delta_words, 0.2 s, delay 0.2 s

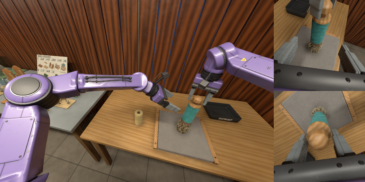R 300 311 336, 0 100 0, -82 0 57, 56. L 184 328 337, 84 54 -3, -3 0 -100, 94. Base. Camera 625, 0 61 79, 100 0 0

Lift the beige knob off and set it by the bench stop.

R right 1 down 1 cw 47 L right 0
